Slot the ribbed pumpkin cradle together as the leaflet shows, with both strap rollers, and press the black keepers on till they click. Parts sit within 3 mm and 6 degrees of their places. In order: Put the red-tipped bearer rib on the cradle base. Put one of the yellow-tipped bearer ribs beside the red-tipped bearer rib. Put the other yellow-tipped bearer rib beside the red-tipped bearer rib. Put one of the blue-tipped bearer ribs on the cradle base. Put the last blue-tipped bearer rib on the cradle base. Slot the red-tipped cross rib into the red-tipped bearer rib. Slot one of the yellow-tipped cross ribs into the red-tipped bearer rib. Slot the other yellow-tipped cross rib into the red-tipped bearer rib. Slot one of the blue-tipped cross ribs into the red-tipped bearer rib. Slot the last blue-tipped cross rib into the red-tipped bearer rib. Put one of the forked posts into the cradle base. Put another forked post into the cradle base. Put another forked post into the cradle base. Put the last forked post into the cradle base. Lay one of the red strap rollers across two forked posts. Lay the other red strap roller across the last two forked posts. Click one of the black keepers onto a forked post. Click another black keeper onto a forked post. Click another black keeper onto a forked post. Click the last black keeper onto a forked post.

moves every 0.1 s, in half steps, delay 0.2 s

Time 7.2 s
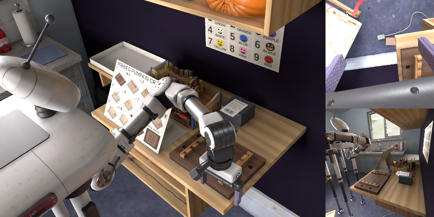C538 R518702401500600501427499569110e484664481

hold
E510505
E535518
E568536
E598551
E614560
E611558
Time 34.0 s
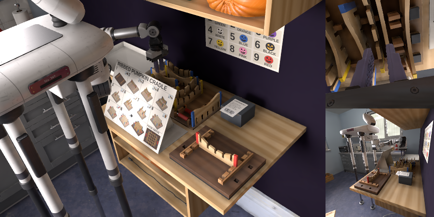C538 R469722611499600500427500432021e380673615

hold
R497512514500500500497
R494526526
R491544531
R493556528
R496558518
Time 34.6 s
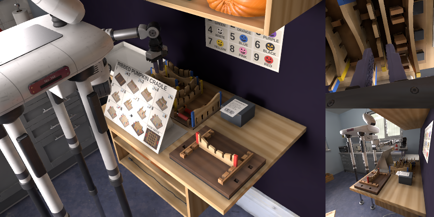C538 R467727615499600500427499432019e378676615

R498556508
R500556500
R501556498
R500554500e503536499
R500550500
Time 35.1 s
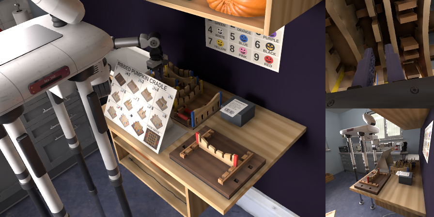C538 R467742617499600500427499432018e377683615

R500540500
R500528500
R500514500
hold
hold
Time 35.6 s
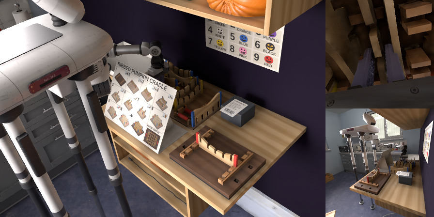C538 R467752617499600500427499432018e377689615

hold
R500500500500500500483
hold
hold
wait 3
R500490500
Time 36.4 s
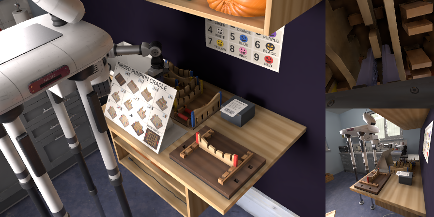C538 R467752617499600500427500432009e377689615

R500472500
R500446500
R500422500
R500408500
R500404500
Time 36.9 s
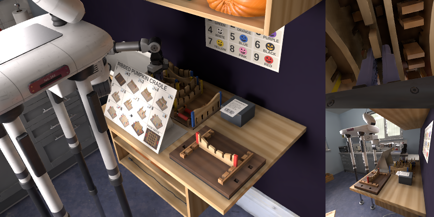C538 R467741617499600500427500432009e377683615

R500412500
R502428501
R502446501
R500464500
R500478500
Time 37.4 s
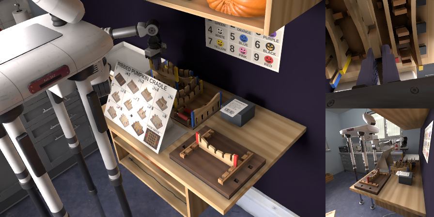C538 R467720617499600500427500432009e378672615

hold
hold
R500500500
hold
R506500492
R520500478e521504506
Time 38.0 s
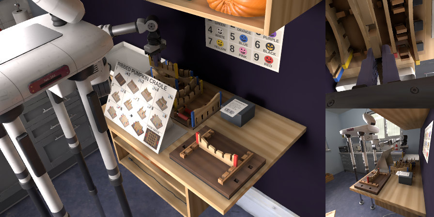C538 R467718617499600500427499432009e378671615

R538500459
R554498440
R567498428
R570500421
R574500418
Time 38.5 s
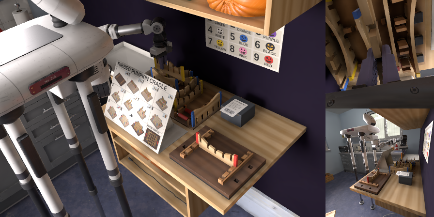C538 R478717605499600500427500432009e390669618

R574500418
R573500420
R571500419
R570500417
R565498414
